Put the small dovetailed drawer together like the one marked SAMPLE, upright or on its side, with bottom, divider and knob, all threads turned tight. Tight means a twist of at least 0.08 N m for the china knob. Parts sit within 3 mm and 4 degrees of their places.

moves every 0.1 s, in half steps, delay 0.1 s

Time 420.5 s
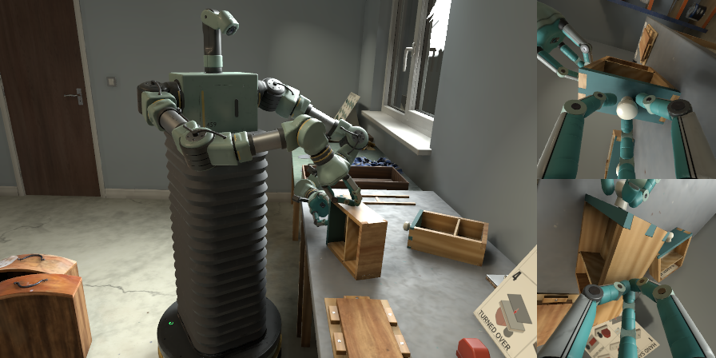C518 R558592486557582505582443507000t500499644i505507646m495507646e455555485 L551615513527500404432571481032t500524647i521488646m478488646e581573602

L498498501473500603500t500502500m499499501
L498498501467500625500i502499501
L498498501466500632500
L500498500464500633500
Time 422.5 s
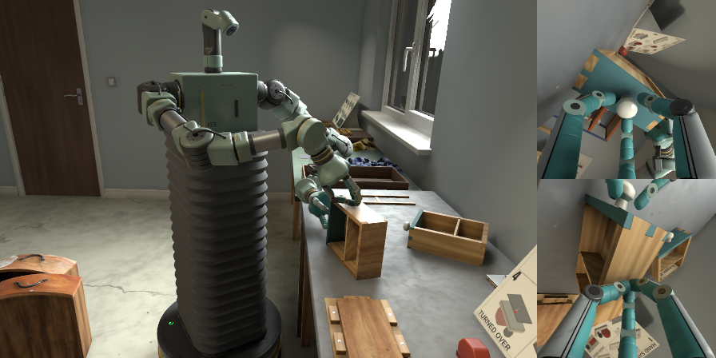C518 R558592486557582504582443507000t500499644i505507646m495507646e455555485 L551615513527500404590465525036t500526646i523487647m477487647e571587623

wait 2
Lt500496500i496502500m504502500
Lt500495500m505502500
Lt500495500i496503500m505502500
L499496498t500499500i499501500m501500500
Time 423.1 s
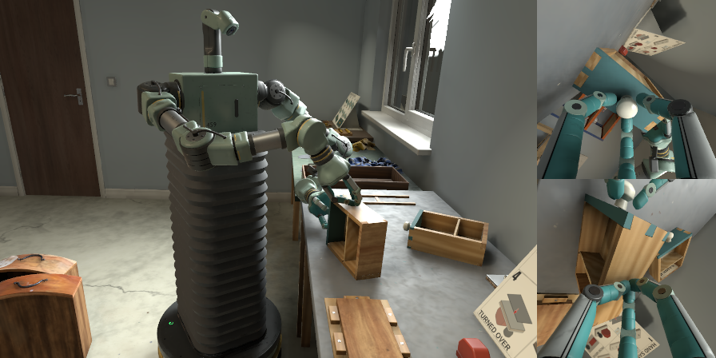C518 R558592486557582504582443507000t500499644i505507646m495507646e455555485 L551615513527500404591467526031t500523647i520488647m479488647e571588623

Lt500497499i495503498m505503498
Lt500493496i490506495m509505495
L498498501501500493500t500493497i491505496
L498498501511500457500m507504496
L498498501522500415500m506504497e513486481
